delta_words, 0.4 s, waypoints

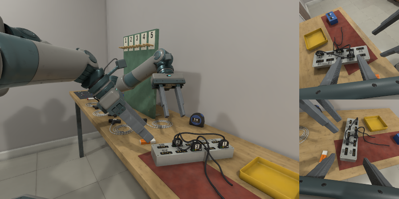R -10 209 456, 66 74 15, 22 0 -98, 92. L 97 184 547, 15 76 -64, -98 1 -22, 50. Camera 321, 1 24 97, 100 -3 0

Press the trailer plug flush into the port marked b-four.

R left 8 up 15 near 2 tipaway 0 L right 1 up 16 away 4 tipaway 0
